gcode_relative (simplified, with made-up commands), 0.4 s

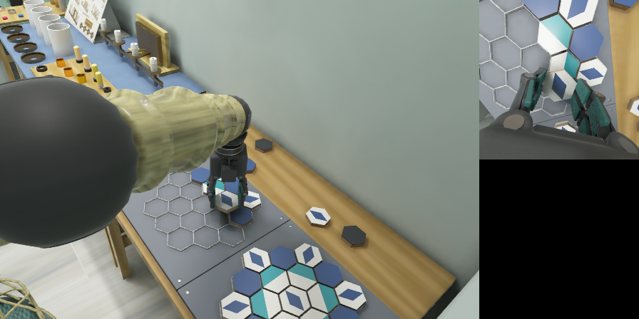R 712 -386 871, 1 0 -100, 78 -63 1, 55. Base. Camera 304 -825 1488, 55 54 -64, 74 -67 6

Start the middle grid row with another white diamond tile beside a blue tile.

G91 G1 X-32.3 Y-54.7 Z-8.0 A-0.2 B0.1 C3.6 S53.0
